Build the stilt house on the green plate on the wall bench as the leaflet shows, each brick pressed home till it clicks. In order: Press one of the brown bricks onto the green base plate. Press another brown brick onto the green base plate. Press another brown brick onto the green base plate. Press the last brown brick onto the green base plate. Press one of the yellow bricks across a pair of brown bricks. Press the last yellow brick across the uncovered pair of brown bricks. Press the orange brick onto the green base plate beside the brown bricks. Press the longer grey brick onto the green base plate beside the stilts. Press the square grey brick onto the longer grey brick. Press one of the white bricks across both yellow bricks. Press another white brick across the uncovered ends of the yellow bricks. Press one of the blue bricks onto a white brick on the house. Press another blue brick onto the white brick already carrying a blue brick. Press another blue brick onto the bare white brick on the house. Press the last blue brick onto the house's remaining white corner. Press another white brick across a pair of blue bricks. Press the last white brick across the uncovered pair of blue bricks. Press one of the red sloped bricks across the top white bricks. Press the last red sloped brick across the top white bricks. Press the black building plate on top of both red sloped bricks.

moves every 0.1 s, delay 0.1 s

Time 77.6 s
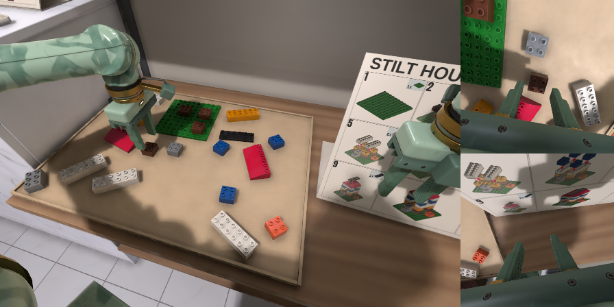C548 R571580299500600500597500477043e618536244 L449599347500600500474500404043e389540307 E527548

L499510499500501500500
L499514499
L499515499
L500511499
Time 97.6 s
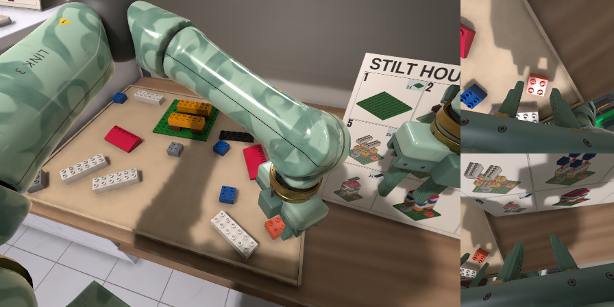C548 R571581299500600500597500477043e617536244 L523604295500600500546500411043e462528328 E527548

L500511500
L500506500500500500460
L500502499500500500460
L500500499500500500469
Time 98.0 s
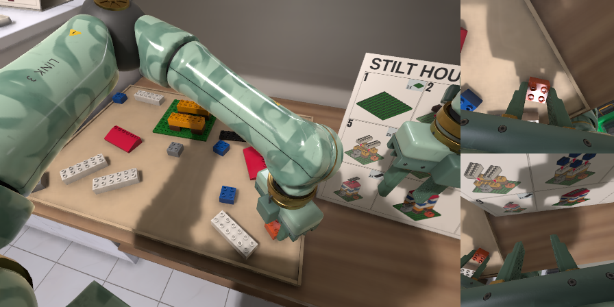C548 R571581299500600500597500477043e617536244 L523607295500600500546500411030e463530329 E527548

hold
L499498501
L495487505500498500500
L489475512500496500500
L480471523500493500500
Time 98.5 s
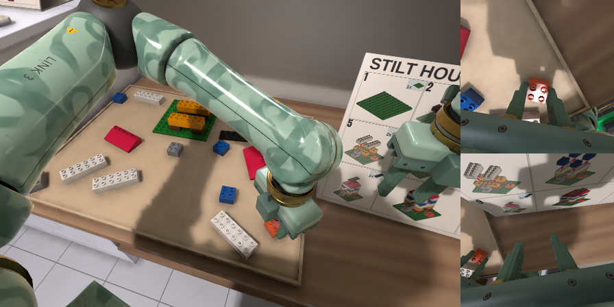C548 R571581299500600500597500477043e617536244 L522605296500600500547500412030e461528329 E527548

L472471534500490500500
L465475542500488500500
L461479546500487501500
L460483548500486501500
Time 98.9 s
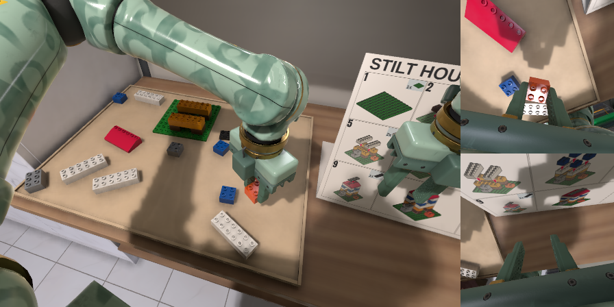C548 R571581299500600500597500477043e617536244 L509592312501600500561499420030e437520328 E527548

L461487548500486501500
L461490548501486501500
L460493548501486501500
L460495548500486500500
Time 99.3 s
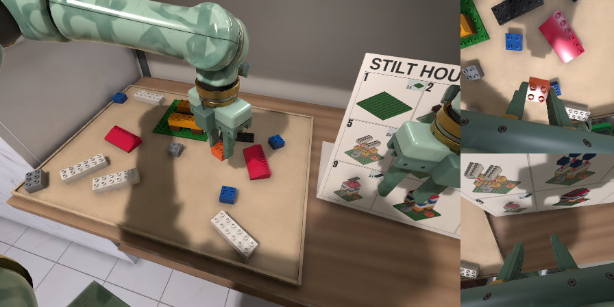C548 R571581299500600500597500477043e618536244 L492586333500600500576500435030e418521324 E527548

L460498548500486500500
L460501548501486501500
L460503548501486501500
L460506548501486501500
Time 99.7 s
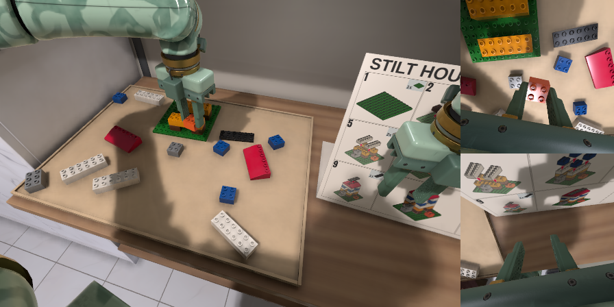C548 R571581299500600500597500477043e618536244 L475586354501600499588499452030e409525321 E527548

L461509548501486501500
L463512545501487501500
L467515540501489501500
L476521529501492501500
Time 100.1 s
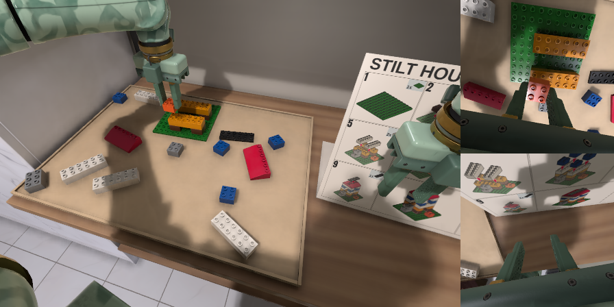C548 R571581299500600500597500477043e618536244 L460589371500600499595499468030e408528321 E527548

L485525518501495500500
L493524508
L498521502
L500512500
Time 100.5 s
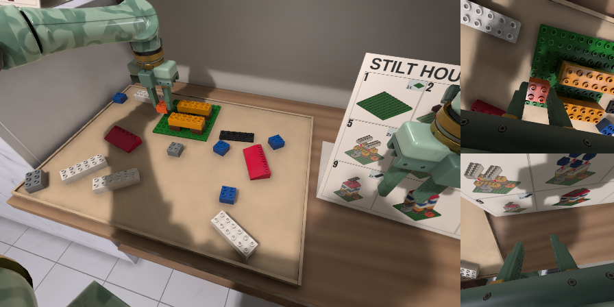C548 R571581299500600500597500477043e618536244 L453599380501600500597499476030e410533322 E527548

hold
hold
hold
L499502499500499501500
L499505499499499501500
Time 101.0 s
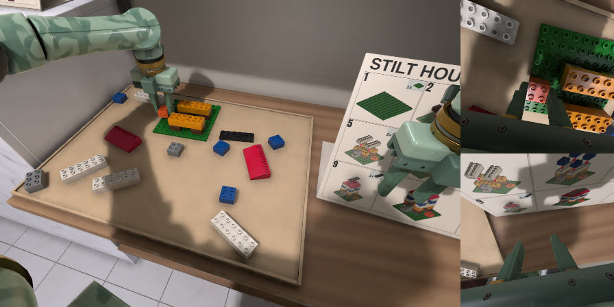C548 R571581299500600500597500477043e617536244 L453602380500600500597500477030e410534323 E527548

L500505499
L500504499
L500504499
L500505499
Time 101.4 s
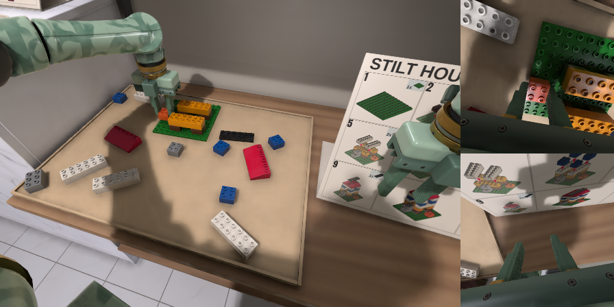C548 R571581299500600500597500477043e617536244 L453605380500600499597500477030e411535323 E527548

L500507499
L499509499499500500500
L499509499
L499511499
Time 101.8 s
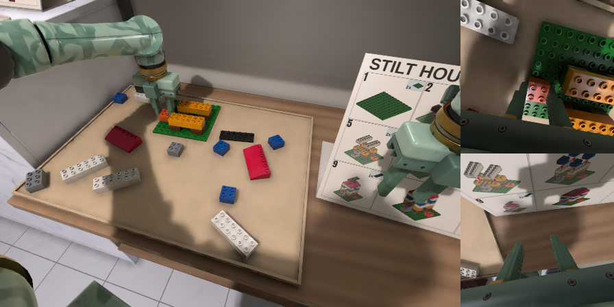C548 R571581299500600500597500477043e617536245 L453606381500600500597500477030e411536324 E527548

hold
hold
L499505499
L499500499499500500513
L500499499
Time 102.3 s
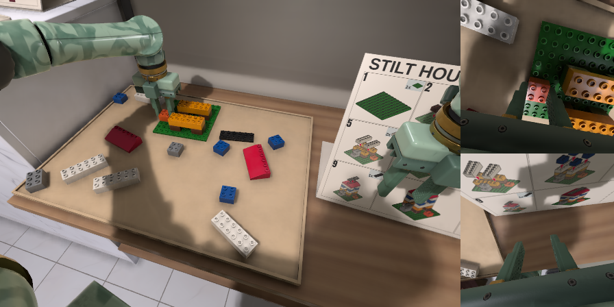C548 R571581299500600500597500477043e617536245 L453606380500600500597500477030e411536323 E527548

hold
L500498499
L500497500
L500488500
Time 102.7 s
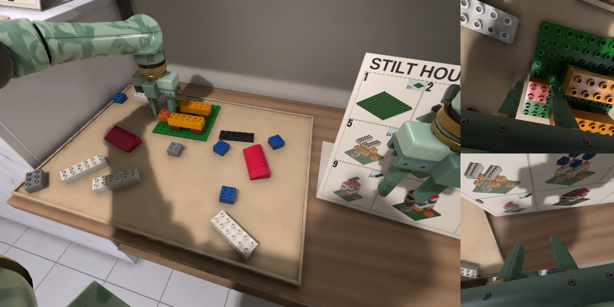C548 R571581299500600500597500477043e617536244 L453605380500600499597500477043e411536323 E527548

L499477498
L494472494501499500500
L487473489502496500500e481487488
L476479478503492499500
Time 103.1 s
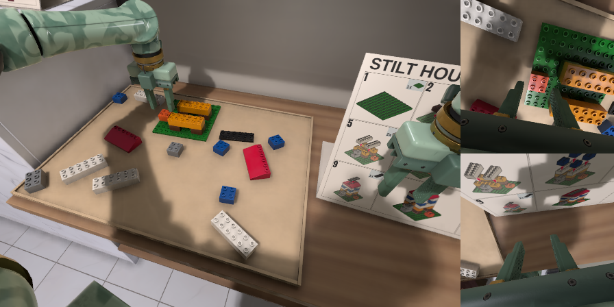C548 R571581299500600500597500477043e617536244 L451596379500600500598500479043e406531320 E527548

L466485469503489499500
L457492462504487500500
L454498459504485500500
L452502458504484500500
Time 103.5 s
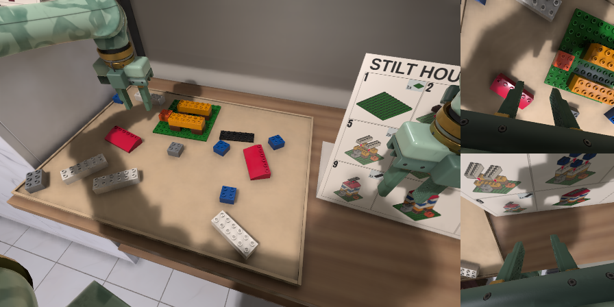C548 R571581299500600500597500477043e618536244 L438590367500600506600500493043e391533309 E527548

L452505458505484500500
L452508458505485501500
L451509457504485502500e476532439
L451510457504484502500e483532437
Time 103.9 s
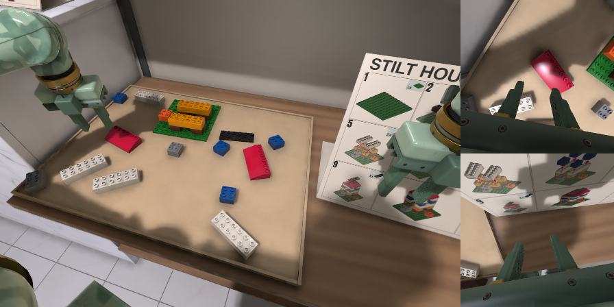C548 R571581299500600500597500477043e618536244 L415593347498599515598500519043e372548277 E527548

L451511458504484502500e490530436
L453510460504485502500e496522438
L459509464503487502500e501518445
L470508474502491502500e504514461
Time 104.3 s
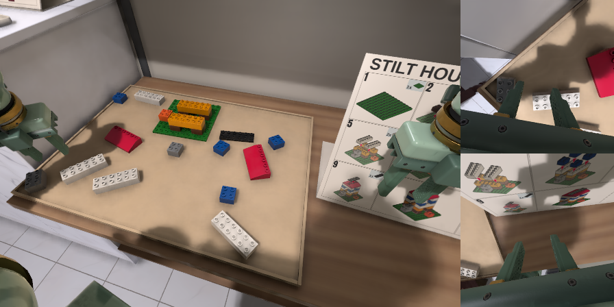C548 R571581299500600500597500477043e618536244 L398597331493598520592499538043e369557256 E527548

L481507484501494502500e504510477
L490504492e502505489
Le500499497
hold
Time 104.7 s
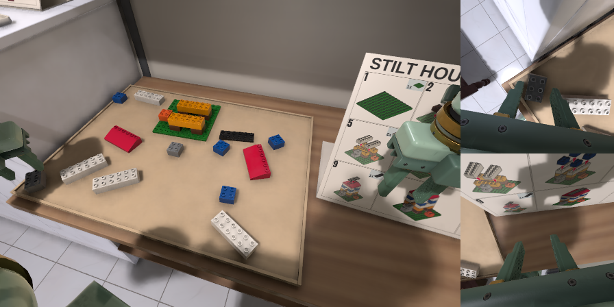C548 R571581299500600500597500477043e618536244 L389599323489597521588500547043e371562244 E527548

hold
L501505498
L502510497
L501514497
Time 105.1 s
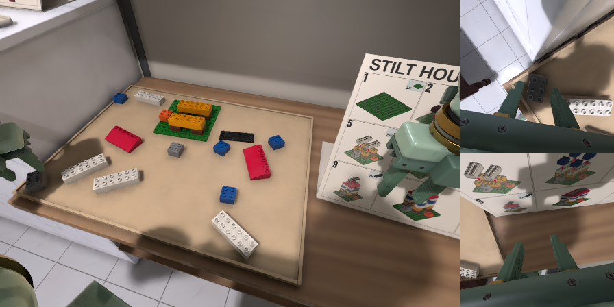C548 R571581299500600500597500477043e617537244 L389601323488597521588500547043e371562244 E527548

L500515498e504511496
L500511499
L500506500501501500460
L500503500500501500460
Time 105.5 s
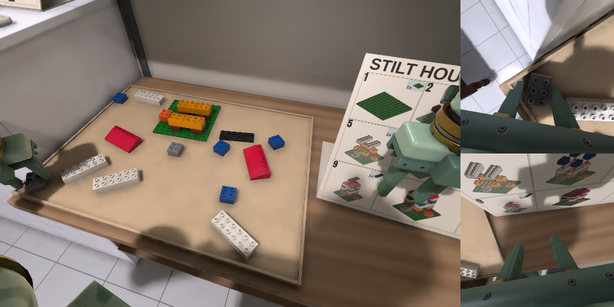C548 R571581299500600500597500477043e618536244 L389606322488597521588500547043e372565242 E527548

L500500500500500500466
L500500500
L501498500
L506486504500501500500
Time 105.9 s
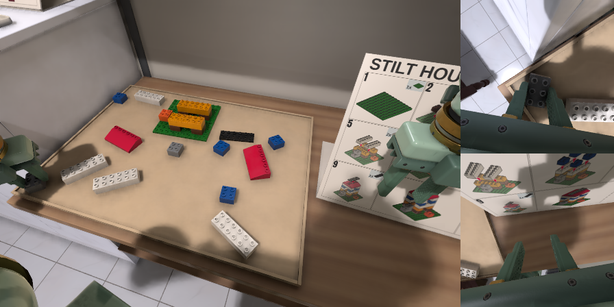C548 R571581299500600500597500477043e618536244 L389607322489597522588500547030e372565242 E527548

L512473510500503500500e493484519
L524469520500506500500e493481535
L536470530500508500500e494477549
L544474536500510500500e499474559
